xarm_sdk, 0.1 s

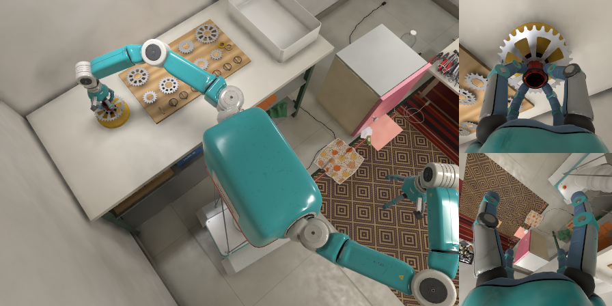R 375 -304 282, 0 0 -100, 0 100 0, 126, tips 0 -73 123, 72 0 123, 0 72 123, -72 0 123. L -364 644 102, 0 0 -100, -95 -31 0, 38, tips 0 26 123, 26 0 123, 0 -25 123, -25 0 123. Base. Camera -237 -268 1332, 17 33 -93, 87 -49 -1
right.set_servo_cartesian([375.2, -304.5, 282.5, 179.9, 0.0, 179.9])
right.set_gripper_position(850)
right.move_thumb(0.0, -72.6, 123.2)
right.move_index(72.4, 0.0, 123.3)
right.move_middle(0.0, 72.4, 123.3)
right.move_ring(-72.4, 0.0, 123.3)
left.set_servo_cartesian([-364.5, 644.0, 101.7, 179.8, 0.1, -72.1])
left.set_gripper_position(254)
left.move_thumb(0.0, 25.7, 122.9)
left.move_index(25.8, 0.0, 123.2)
left.move_middle(0.0, -25.4, 123.2)
left.move_ring(-25.2, 0.0, 123.1)
base.move(0.0, 0.0, 0.0)

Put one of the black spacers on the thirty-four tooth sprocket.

right.set_servo_cartesian([375.1, -304.4, 282.5, 179.9, -0.1, 179.9])
right.move_ring(-72.3, 0.0, 123.3)
left.set_servo_cartesian([-364.3, 644.1, 97.7, 179.9, 0.0, -72.1])
left.set_gripper_position(153)
left.move_thumb(0.0, 24.1, 122.5)
left.move_index(22.6, 0.0, 122.2)
left.move_middle(0.0, -21.5, 121.8)
left.move_ring(-21.4, 0.0, 121.7)
